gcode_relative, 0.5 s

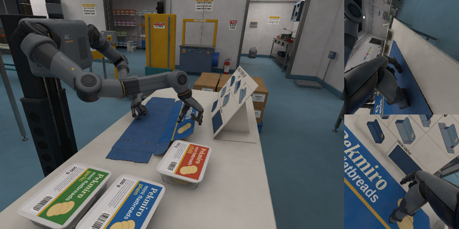R 702 -97 56, -17 -3 -98, 97 19 -17, 60, tips 17 -6 124, 28 98 125, 6 44 75, -13 41 67. L 443 12 8, 55 -13 -82, 9 99 -10, 28, tips 18 -16 108, 27 -77 109, 6 -44 75, -13 -40 67. Base. Camera 716 -943 476, -11 90 -42, 99 13 3

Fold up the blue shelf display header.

T1 G91 G1 X-20.0 Y0.5 Z0.8 A0.0 B0.0 C0.0 S59.9
T2 G91 G1 X0.0 Y0.0 Z0.0 A0.0 B0.0 C0.0 S36.7
T2 M100 (thumb) 0.0 1.0 0.0
T2 M100 (index) 0.5 -1.2 -0.6
